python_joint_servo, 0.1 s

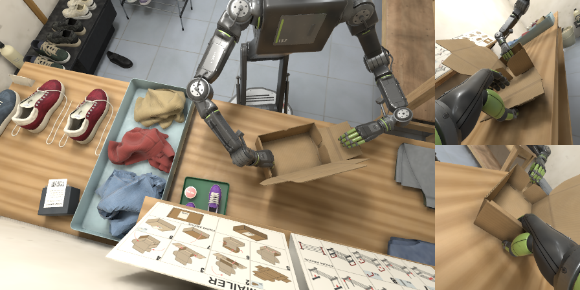R joints 63 34 -77 69 108 -67 -78, 503 -133 17, 1 2 -100, -18 98 2, 4, tips 15 42 123, 21 61 124, 4 61 125, -12 62 121, -27 62 109. L joints 8 40 -2 85 105 -78 -81, 427 261 38, 14 -48 -87, -25 83 -50, 61, tips 15 -8 124, 21 -84 126, 4 -84 125, -12 -85 122, -28 -86 109. Torso joints 433. Base. Camera 802 -332 1078, -34 1 -94, 6 100 -1
right.servo_j([1.097, 0.597, -1.344, 1.201, 1.879, -1.165, -1.360])
right.gripper.move(0.004)
right.move_thumb(0.015, 0.042, 0.123)
right.move_index(0.021, 0.061, 0.124)
right.move_middle(0.004, 0.061, 0.125)
right.move_ring(-0.012, 0.062, 0.121)
right.move_little(-0.027, 0.062, 0.109)
left.servo_j([0.146, 0.693, -0.027, 1.486, 1.833, -1.365, -1.408])
left.gripper.move(0.061)
left.move_thumb(0.015, -0.008, 0.124)
left.move_index(0.021, -0.084, 0.126)
left.move_middle(0.004, -0.084, 0.125)
left.move_ring(-0.012, -0.085, 0.122)
left.move_little(-0.028, -0.086, 0.109)
torso.move(0.433)
base.move(0.000, 0.000, 0.000)

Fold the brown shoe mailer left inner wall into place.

right.servo_j([1.090, 0.594, -1.350, 1.195, 1.871, -1.160, -1.362])
right.gripper.move(0.000)
right.move_thumb(0.019, 0.067, 0.111)
right.move_index(0.021, 0.047, 0.120)
right.move_middle(0.004, 0.055, 0.122)
right.move_ring(-0.012, 0.060, 0.120)
right.move_little(-0.028, 0.062, 0.109)
left.servo_j([0.153, 0.674, -0.024, 1.541, 1.846, -1.346, -1.354])
left.gripper.move(0.060)
left.move_thumb(0.015, -0.010, 0.124)
